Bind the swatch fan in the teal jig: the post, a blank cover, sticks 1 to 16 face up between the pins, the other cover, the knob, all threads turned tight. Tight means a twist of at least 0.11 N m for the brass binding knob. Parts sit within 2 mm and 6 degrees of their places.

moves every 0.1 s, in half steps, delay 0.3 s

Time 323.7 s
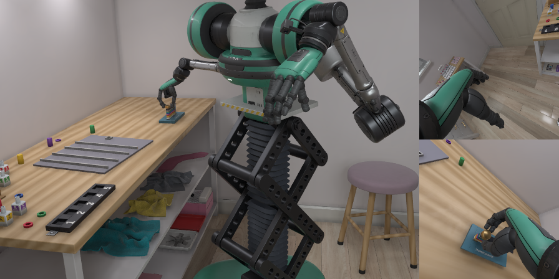C518 R445623766501600500402501520026t514527624i524568626m506568625r491540559l478540554e525570702 L538561479499600501579500561096t515512623i521394624m504394625r487393622l472396602e603578518

R498498500500414498500t500504500m500495500r500500501
R500498500500450500500i499498499m500499499
R500498500500494500500t501507498i499497498m500498498r500500498l500500498
R502502500502542498500t501511497i499495498m500496498r500500497
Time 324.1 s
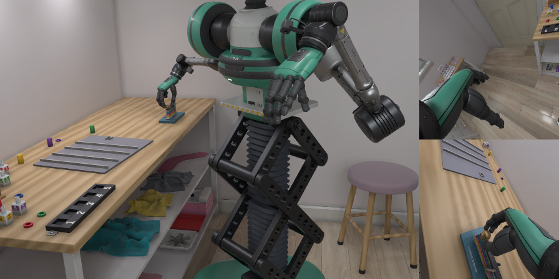C518 R445622766500600500416500445021t515529624i524564626m506565626r490540566l479539559e505561713 L538561479499600501579500561096t515512623i521394624m504394625r487393622l472396602e603578518

R504502500500578498500l501500497
R504500500500600500500m500495498r500500497l501501497
R502502500500610502500r500500497
R500502498500612502500l500500498e585550438
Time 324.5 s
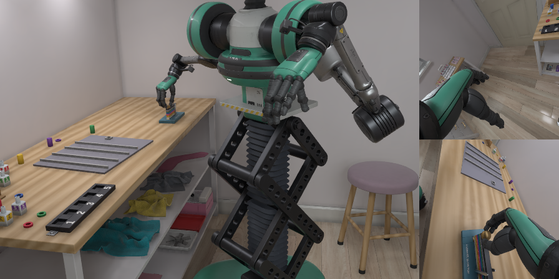C518 R445623766500600501421500438018t515531624i523563625m506564625r490540565l479539558e502560714 L538561479499600501579500561096t515512623i521394624m504394625r487393622l472396602e603578518

R498502496500610502500r500500497l500500498e548566430
R498502498500610502500e522566432
R498502500502610502500m500495499r500501497l500501498
R498502500502612500500
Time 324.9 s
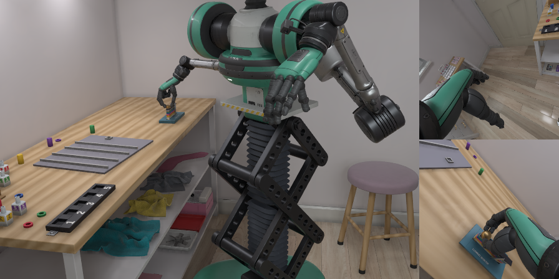C518 R445623766501600500400501509017t515531624i524562625m506564624r490540561l479540555e523570704 L538561479499600501579500561096t515512623i521394624m504394625r487393622l472396602e603578518

R498500500500612500500
R498500502502586500500r500501498l500501498e458532482
R498500502502542500500
hold
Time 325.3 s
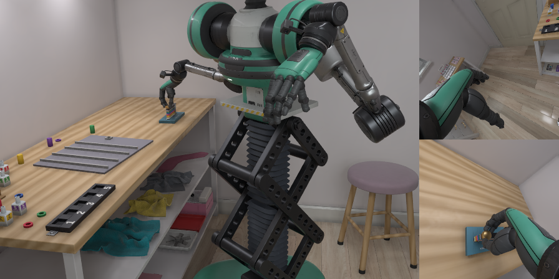C518 R445623765500600500438500578017t515531624i524562625m507564625r490541558l479540553e524582692 L538561478499600501579500561096t515512623i521394624m504394625r487393622l472396602e603578518

Rr500501499
hold
R500500500t500504499i500498500m500498499
R500500500500502500500t500499500i500501500m500501500r500499500
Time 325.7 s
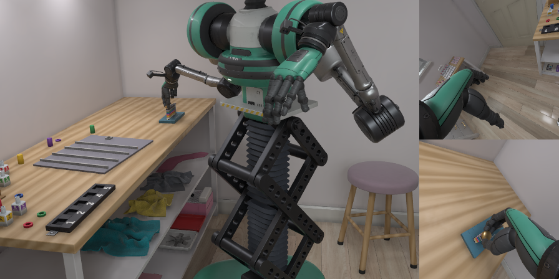C518 R445623766499600500472499596017t515531624i524562625m507564625r490541556l478541551e519586689 L538561479499600501579500561096t515512623i521394624m504394625r487393622l472396602e603578518

R500500500500474498500
R500500500500426498500t500498500i500502500m500502500
R502500502500398500500t500498500i500502500m500502500
R504498504500394502500t500498500i500503500m500503500
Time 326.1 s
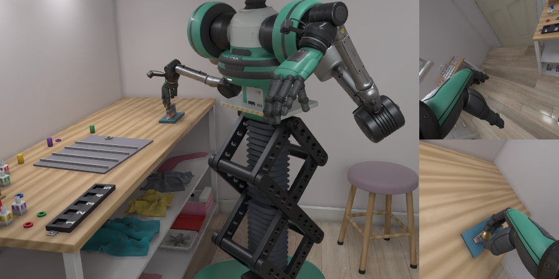C518 R445623766499600500472499596019t514530624i524563625m507565625r490542556l478541551e518586689 L538561479499600501579500561096t515512623i521394624m504394625r487393622l472396602e603578518

R502496502500396502500t500498500m500501500
R502496502500396502500t500499500m500501500
R500496502500396502500r500500501l500500501e454470546
R498498502500392500500t500499500r500499502l500500502
